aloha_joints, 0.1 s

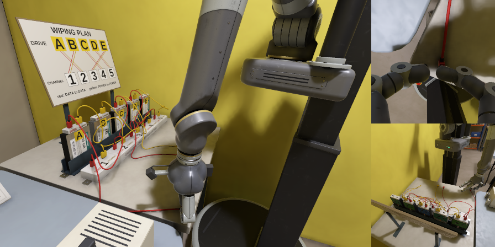R joints -85 62 -6 111 13 11 109, 155 427 28, 4 -5 -100, 70 -71 6, 8, tips 0 -17 158, 30 125 156, 0 14 160, -30 125 157. Torso joints 864. Base. Camera -53 755 454, 52 -76 -39, -80 -59 8
[-1.480, 1.078, -0.104, 1.943, 0.224, 0.194, 1.898, 0.05, 0.000, -0.017, 0.158, 0.030, 0.125, 0.156, 0.000, 0.014, 0.160, -0.030, 0.125, 0.157, 0.864, 0.000, 0.000, 0.000]

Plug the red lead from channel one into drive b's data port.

[-1.480, 1.101, -0.100, 1.929, 0.227, 0.183, 1.895, 0.05, 0.000, -0.017, 0.157, 0.030, 0.126, 0.156, 0.000, 0.014, 0.160, -0.030, 0.125, 0.157, 0.864, 0.000, 0.000, 0.000]
